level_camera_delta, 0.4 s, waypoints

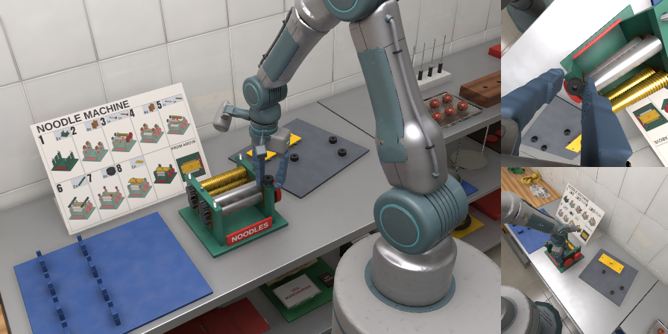R -12 784 1069, -6 100 3, -92 -7 39, 34. Base. Camera 928, -3 57 82, 100 5 0

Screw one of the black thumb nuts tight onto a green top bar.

R501500487500397503500 B500500500
